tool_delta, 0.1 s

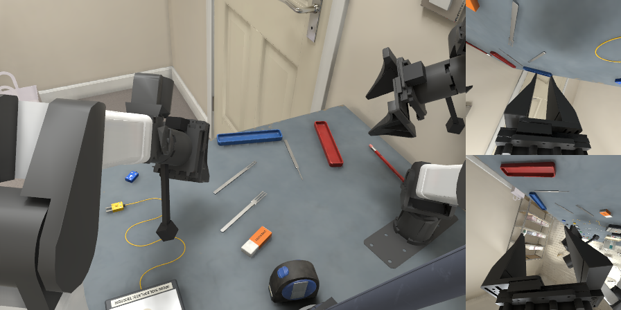R 275 425 596, -75 59 31, -6 41 -91, 75. L -44 517 511, 41 67 62, -90 22 36, 24. Camera 583, 2 67 74, 100 -3 0

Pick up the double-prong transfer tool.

L494495516504502516500
